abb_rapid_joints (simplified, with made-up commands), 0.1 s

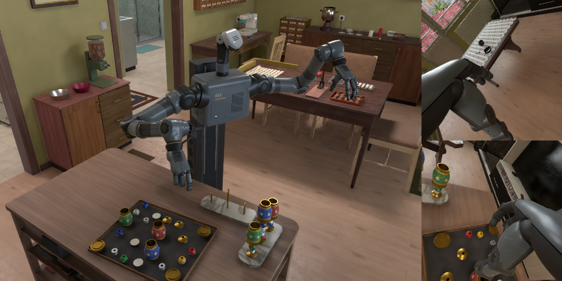R joints -5 70 16 123 57 -79 37, 509 -439 258, 0 1 -100, 98 -21 0, 44, tips 17 2 123, 27 82 116, 6 44 75, -13 40 67. L joints 0 77 47 120 85 -103 20, 422 462 445, 0 0 -100, -100 0 0, 96, tips 17 13 122, 29 -106 123, 6 -107 125, -18 -107 121. Torso joints 675. Camera 1442 -857 1020, -76 43 -49, 49 87 2
T_ROB_R: MoveAbsJ [-5.5,70.5,15.6,123.3,56.9,-78.9,36.9], v10, fine, tool0;
T_ROB_R: g_MoveTo 44.0;
T_ROB_R: Set_thumb [17.1,2.4,122.8];
T_ROB_R: Set_index [27.0,81.9,116.1];
T_ROB_R: Set_middle [5.6,43.9,75.1];
T_ROB_R: Set_ring [-13.1,40.0,66.6];
T_ROB_L: MoveAbsJ [-0.4,76.6,47.4,120.2,85.4,-103.2,20.5], v10, fine, tool0;
T_ROB_L: g_MoveTo 96.0;
T_ROB_L: Set_thumb [16.8,12.6,122.0];
T_ROB_L: Set_index [29.1,-106.0,123.5];
T_ROB_L: Set_middle [5.6,-106.9,124.6];
T_ROB_L: Set_ring [-18.0,-107.0,121.0];
Set_torso [674.8];

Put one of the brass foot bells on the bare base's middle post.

T_ROB_R: MoveAbsJ [-6.9,67.9,10.8,120.3,52.9,-72.7,34.0], v300, fine, tool0;
T_ROB_R: g_MoveTo 31.0;
T_ROB_R: Set_thumb [17.1,15.4,107.8];
T_ROB_R: Set_index [27.0,77.9,109.1];
T_ROB_R: Set_middle [5.6,43.5,75.4];
T_ROB_R: Set_ring [-13.0,40.1,67.2];
